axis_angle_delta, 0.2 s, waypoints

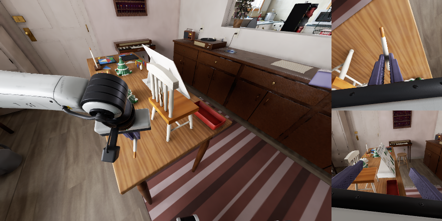R 324 -381 335, 90 41 -12, 38 -90 -22, 128. L 411 68 92, 36 1 -93, -3 100 0, 12. Base. Head -8 42. Camera 153 -12 442, 74 -10 -67, -14 -99 0

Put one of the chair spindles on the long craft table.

right position: 0.0 0.0 0.0
left position: 1.1 -1.0 -3.7; rotation: -0.05 -0.08 -1.00 6.2; gripper: 0.0
base: 0.0 0.0 0.0
